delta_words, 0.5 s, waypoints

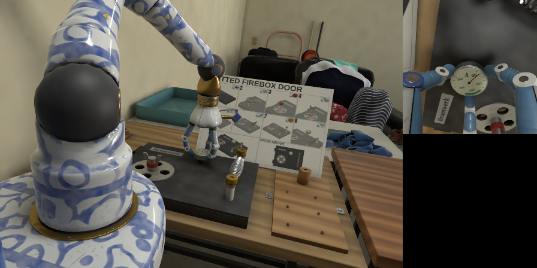R 36 357 789, 0 100 1, -44 1 -90, 49, tips 0 -33 146, 27 16 146, -29 17 147. Camera 414, 3 35 93, 100 -9 0

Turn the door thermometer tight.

R left 1 up 1 ccw 6 open 5t500497500i502502501m498501500
